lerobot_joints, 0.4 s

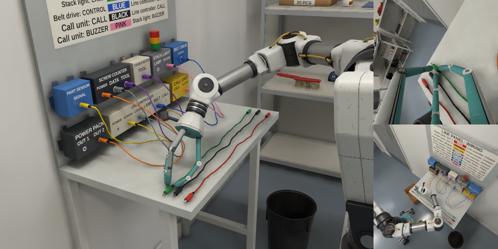R joints 93 41 -106 101 -57 40 -60, 501 87 24, -8 72 -69, 8 -69 -72, 17, tips 0 -15 199, 13 8 200, -13 7 200. Torso joints 245. Base. Camera -56 759 584, 54 -73 -41, -81 -58 -4
{"j1.pos": 93.2, "j2.pos": 41.5, "j3.pos": -105.7, "j4.pos": 101.0, "j5.pos": -56.9, "j6.pos": 39.7, "j7.pos": -59.8, "grip.pos": 10, "thumb_x.pos": 0.0, "thumb_y.pos": -15.0, "thumb_z.pos": 199.4, "index_x.pos": 13.3, "index_y.pos": 7.8, "index_z.pos": 199.6, "middle_x.pos": -12.9, "middle_y.pos": 7.2, "middle_z.pos": 199.6, "t1.pos": 245.2, "forward.pos": 0.0, "left.pos": 0.0, "turn_left.pos": 0.0}

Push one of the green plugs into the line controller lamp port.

{"j1.pos": 92.7, "j2.pos": 40.6, "j3.pos": -106.4, "j4.pos": 100.4, "j5.pos": -58.0, "j6.pos": 39.0, "j7.pos": -59.2, "grip.pos": 10, "thumb_x.pos": 0.0, "thumb_y.pos": -15.1, "thumb_z.pos": 199.1, "index_x.pos": 12.9, "index_y.pos": 8.2, "index_z.pos": 199.7, "middle_x.pos": -13.2, "middle_y.pos": 7.3, "middle_z.pos": 199.7, "t1.pos": 245.1, "forward.pos": 0.1, "left.pos": -0.1, "turn_left.pos": 0.0}
